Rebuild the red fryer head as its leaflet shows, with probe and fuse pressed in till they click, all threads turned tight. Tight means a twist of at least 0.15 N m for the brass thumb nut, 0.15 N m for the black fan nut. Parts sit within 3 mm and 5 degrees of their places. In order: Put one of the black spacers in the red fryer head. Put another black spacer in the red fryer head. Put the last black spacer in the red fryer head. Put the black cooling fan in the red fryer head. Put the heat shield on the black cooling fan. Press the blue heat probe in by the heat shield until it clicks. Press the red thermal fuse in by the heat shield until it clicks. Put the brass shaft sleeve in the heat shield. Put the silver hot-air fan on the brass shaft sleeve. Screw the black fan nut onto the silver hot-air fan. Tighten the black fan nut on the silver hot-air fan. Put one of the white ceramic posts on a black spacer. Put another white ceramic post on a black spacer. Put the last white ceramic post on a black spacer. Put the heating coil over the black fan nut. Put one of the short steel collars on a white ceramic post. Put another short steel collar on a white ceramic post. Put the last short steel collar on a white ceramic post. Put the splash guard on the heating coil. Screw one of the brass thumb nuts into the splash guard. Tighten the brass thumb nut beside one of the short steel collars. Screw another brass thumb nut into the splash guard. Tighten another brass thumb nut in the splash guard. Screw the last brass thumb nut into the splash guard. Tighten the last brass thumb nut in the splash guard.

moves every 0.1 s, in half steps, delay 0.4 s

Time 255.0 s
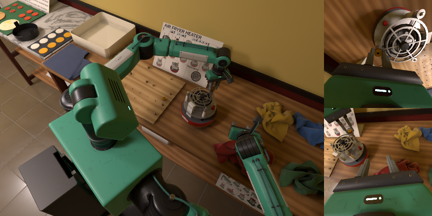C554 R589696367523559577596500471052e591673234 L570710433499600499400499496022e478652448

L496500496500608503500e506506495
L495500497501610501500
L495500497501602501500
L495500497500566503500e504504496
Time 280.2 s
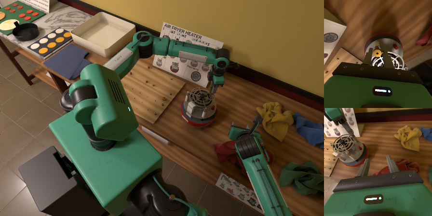C554 R589696367523559577596500471052e591673234 L570711433501600499524499403031e477650449

L496500498500436500500
hold
hold
L497498500499500499469
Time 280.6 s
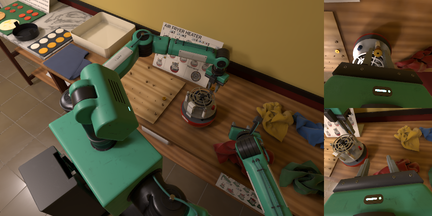C554 R589696367523559577596500471052e591673234 L570711433501600500585499448031e477648448

Le503498497
L497498500
hold
L497498500501508499500
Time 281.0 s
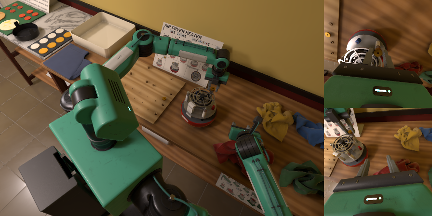C554 R589696367523559577596500471052e591673234 L570711433501600500594499465031e477648448

L497498500501544499500
L497498500500586500500
L497498500500606500500e504512499
L499498499500610500500
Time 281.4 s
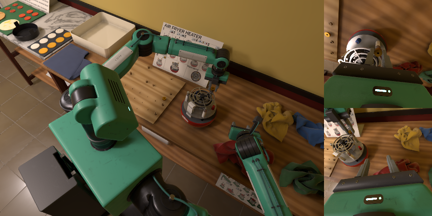C554 R589696367523559577596500471052e591673234 L570711433501600500593499465024e477647448

L499498499500610500500e507508496
L499498499500610500500
L499498499500610500500
L500498497501610501500e512508492
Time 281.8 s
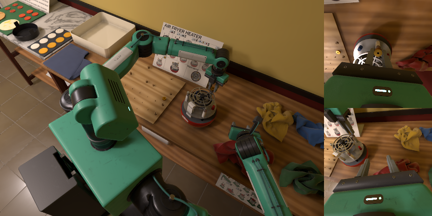C554 R589696367523559577596500471052e591673234 L570711433502600499557498418024e477649449

L499498496501610501500
L499498496500610500500
L499498496500610500500e509510495
L499498496500610500500
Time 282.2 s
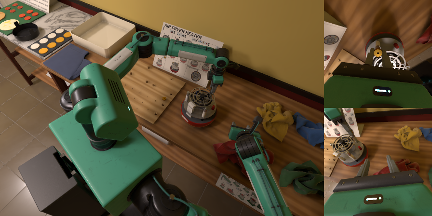C554 R589696367523559577596500471052e591673234 L570711433501600498480498402024e477651449

L498498494500610500500e509506495
L498498494499610501500
L496498496499610501500e506502495
L496498496499604501500
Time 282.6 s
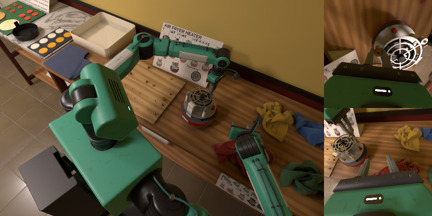C554 R589696367523559577596500471052e591673234 L570711433499600499416499446024e478652448

L496498496499566501500
L495498494499526501500
hold
hold
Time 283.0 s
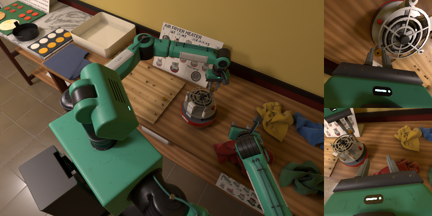C554 R589696367523559577596500471052e591674234 L570711433499600500402499521024e478653448

L496498496500502500513
hold
hold
hold
